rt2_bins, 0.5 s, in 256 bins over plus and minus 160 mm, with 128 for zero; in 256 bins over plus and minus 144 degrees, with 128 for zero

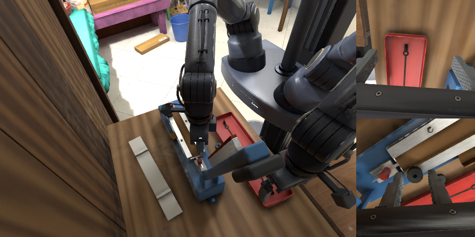R 476 142 115, 0 0 -100, -54 -84 0, 36. L 378 372 133, 0 0 -100, 99 -13 0, 110. Base. Camera 658 457 666, -24 -60 -76, -88 47 -10

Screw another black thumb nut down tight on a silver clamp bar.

0 71 118 115 128 128 144 164 128 128 128 128 128 128 0 128 128 128
